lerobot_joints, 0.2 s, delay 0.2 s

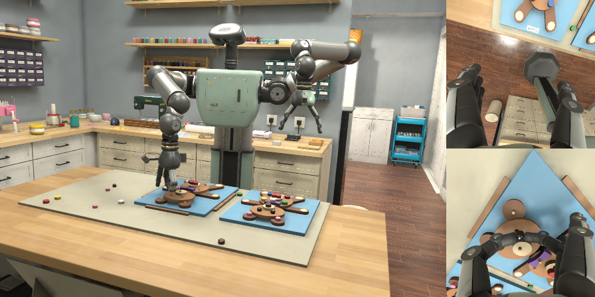R joints 100 2 -124 53 -68 28 -71, 666 -79 918, 0 1 -100, -83 -56 0, 9, tips 0 -15 128, 23 87 141, 0 12 130, -23 78 145. L joints 167 60 -145 130 -84 34 -125, 373 352 1133, 0 0 -100, 0 -100 0, 126, tips 0 76 145, 23 -74 147, 0 -74 147, -23 -74 147. Torso joints 744. Base. Camera 1864 349 1324, -96 -20 -19, -21 98 4
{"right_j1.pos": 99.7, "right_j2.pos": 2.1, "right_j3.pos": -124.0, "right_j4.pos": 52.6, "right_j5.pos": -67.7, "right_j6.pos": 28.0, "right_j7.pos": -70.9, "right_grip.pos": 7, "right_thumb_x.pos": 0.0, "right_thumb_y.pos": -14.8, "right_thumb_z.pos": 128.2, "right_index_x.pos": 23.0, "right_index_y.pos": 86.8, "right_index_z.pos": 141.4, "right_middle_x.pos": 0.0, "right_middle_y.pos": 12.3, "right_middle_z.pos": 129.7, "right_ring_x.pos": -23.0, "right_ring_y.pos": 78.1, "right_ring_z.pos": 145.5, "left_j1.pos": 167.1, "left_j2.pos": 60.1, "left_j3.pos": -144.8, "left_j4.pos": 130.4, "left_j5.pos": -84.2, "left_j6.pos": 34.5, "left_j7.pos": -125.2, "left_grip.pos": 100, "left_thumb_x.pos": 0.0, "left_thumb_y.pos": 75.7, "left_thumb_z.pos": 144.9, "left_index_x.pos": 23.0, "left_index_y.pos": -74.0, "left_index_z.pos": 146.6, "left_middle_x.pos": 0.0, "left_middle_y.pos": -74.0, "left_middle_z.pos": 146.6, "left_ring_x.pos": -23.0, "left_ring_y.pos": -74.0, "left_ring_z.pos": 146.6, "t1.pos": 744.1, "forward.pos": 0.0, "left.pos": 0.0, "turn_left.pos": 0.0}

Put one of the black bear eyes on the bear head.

{"right_j1.pos": 98.7, "right_j2.pos": 0.5, "right_j3.pos": -124.6, "right_j4.pos": 50.8, "right_j5.pos": -66.7, "right_j6.pos": 28.0, "right_j7.pos": -71.7, "right_grip.pos": 0, "right_thumb_x.pos": 0.0, "right_thumb_y.pos": -7.4, "right_thumb_z.pos": 123.7, "right_index_x.pos": 23.0, "right_index_y.pos": 86.8, "right_index_z.pos": 141.4, "right_middle_x.pos": 0.0, "right_middle_y.pos": -0.8, "right_middle_z.pos": 122.2, "right_ring_x.pos": -23.0, "right_ring_y.pos": 78.5, "right_ring_z.pos": 145.2, "left_j1.pos": 167.1, "left_j2.pos": 60.1, "left_j3.pos": -144.8, "left_j4.pos": 130.4, "left_j5.pos": -84.2, "left_j6.pos": 34.5, "left_j7.pos": -125.2, "left_grip.pos": 100, "left_thumb_x.pos": 0.0, "left_thumb_y.pos": 75.7, "left_thumb_z.pos": 144.9, "left_index_x.pos": 23.0, "left_index_y.pos": -74.0, "left_index_z.pos": 146.6, "left_middle_x.pos": 0.0, "left_middle_y.pos": -74.0, "left_middle_z.pos": 146.6, "left_ring_x.pos": -23.0, "left_ring_y.pos": -74.0, "left_ring_z.pos": 146.6, "t1.pos": 744.1, "forward.pos": 0.0, "left.pos": -0.1, "turn_left.pos": 0.0}
